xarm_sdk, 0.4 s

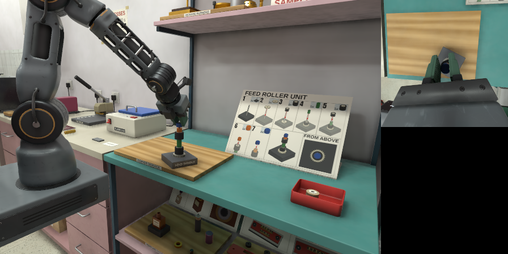R 447 -149 1035, 62 13 -77, 21 -98 1, 20. Base. Camera -189 -694 1208, 77 60 -23, 62 -78 2
arm.set_servo_cartesian([446.6, -149.4, 1034.6, 179.1, -39.3, 13.0])
arm.set_gripper_position(183)
base.move(0.0, 0.0, 0.0)

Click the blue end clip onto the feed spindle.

arm.set_servo_cartesian([446.4, -149.1, 1024.2, 179.2, -39.3, 12.9])
arm.set_gripper_position(0)
base.move(0.1, 0.0, 0.0)
